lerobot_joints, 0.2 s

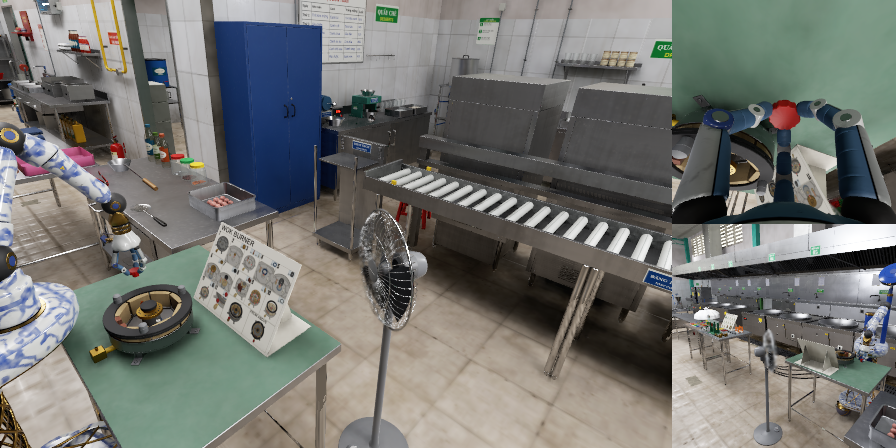R joints -41 33 -47 126 31 35 -9, 425 -14 113, 0 -10 -99, 96 -29 3, 30, tips 0 -23 146, 21 12 146, -19 11 146. Torso joints 592. Base. Camera -288 -1164 880, 81 40 -44, 45 -89 3
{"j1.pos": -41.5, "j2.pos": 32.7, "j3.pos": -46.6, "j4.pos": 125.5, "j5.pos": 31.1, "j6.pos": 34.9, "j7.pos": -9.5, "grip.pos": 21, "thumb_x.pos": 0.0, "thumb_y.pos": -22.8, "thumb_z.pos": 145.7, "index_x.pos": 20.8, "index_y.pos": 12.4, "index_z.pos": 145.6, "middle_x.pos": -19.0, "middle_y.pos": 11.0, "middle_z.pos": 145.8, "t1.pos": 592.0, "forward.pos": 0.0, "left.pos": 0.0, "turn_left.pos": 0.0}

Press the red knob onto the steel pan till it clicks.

{"j1.pos": -41.8, "j2.pos": 32.3, "j3.pos": -46.9, "j4.pos": 126.0, "j5.pos": 31.0, "j6.pos": 34.7, "j7.pos": -9.4, "grip.pos": 10, "thumb_x.pos": 0.0, "thumb_y.pos": -2.2, "thumb_z.pos": 135.5, "index_x.pos": -4.4, "index_y.pos": -3.4, "index_z.pos": 130.5, "middle_x.pos": 5.4, "middle_y.pos": -5.5, "middle_z.pos": 130.6, "t1.pos": 592.0, "forward.pos": -13.9, "left.pos": 3.2, "turn_left.pos": 0.0}
